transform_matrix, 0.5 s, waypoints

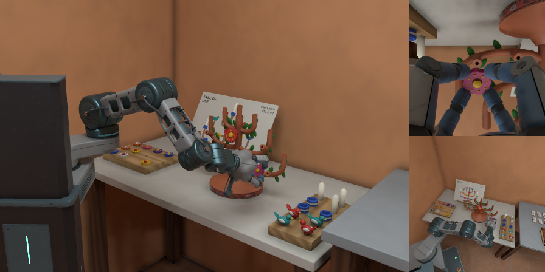R 126 -661 147, 68 -60 -42, 69 33 64, 34, tips 0 -26 157, 27 0 157, 0 27 157, -26 0 157. Base. Camera -1284 -445 712, 95 -2 -30, -2 -100 2
matrix: 0.242 0.690 0.683 0.126 0.731 0.334 -0.596 -0.661 -0.638 0.643 -0.423 0.147; gripper: 0.034; thumb: 0.000 -0.026 0.157; index: 0.027 0.000 0.157; middle: 0.000 0.027 0.157; ring: -0.026 0.000 0.157
base: 0.000 0.000 0.000

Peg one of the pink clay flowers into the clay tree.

matrix: 0.237 0.697 0.677 0.145 0.729 0.333 -0.598 -0.677 -0.642 0.635 -0.429 0.132; gripper: 0.020; thumb: 0.000 -0.015 0.153; index: 0.009 0.001 0.149; middle: 0.000 0.008 0.148; ring: -0.007 0.001 0.149
